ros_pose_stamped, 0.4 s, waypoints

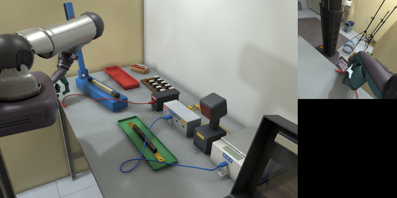R 208 424 48, 10 -29 -95, -95 -31 -1, 7, tips 17 31 107, 18 63 108, 7 43 74, -10 40 66, -21 39 59. Base. Camera 127 -726 583, 38 80 -46, 90 -43 0
pose: {position: {x: 0.2077, y: 0.4243, z: 0.0478}, orientation: {x: 0.800, y: -0.580, z: 0.128, w: 0.090}}
gripper: {position: 0.0071}
thumb: {thumb_x: 0.0174, thumb_y: 0.0311, thumb_z: 0.1066}
index: {index_x: 0.0177, index_y: 0.0632, index_z: 0.1080}
middle: {middle_x: 0.0066, middle_y: 0.0432, middle_z: 0.0739}
ring: {ring_x: -0.0099, ring_y: 0.0399, ring_z: 0.0657}
little: {little_x: -0.0215, little_y: 0.0389, little_z: 0.0592}
base: {forward: 0.0000, left: 0.0000, turn_left: 0.000}

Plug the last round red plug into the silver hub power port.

pose: {position: {x: 0.2125, y: 0.4051, z: 0.0066}, orientation: {x: 0.797, y: -0.571, z: 0.159, w: 0.116}}
gripper: {position: 0.0082}
thumb: {thumb_x: 0.0174, thumb_y: 0.0303, thumb_z: 0.1065}
index: {index_x: 0.0180, index_y: 0.0636, index_z: 0.1079}
middle: {middle_x: 0.0066, middle_y: 0.0433, middle_z: 0.0741}
ring: {ring_x: -0.0099, ring_y: 0.0401, ring_z: 0.0655}
little: {little_x: -0.0212, little_y: 0.0390, little_z: 0.0592}
base: {forward: 0.0002, left: 0.0000, turn_left: 0.000}
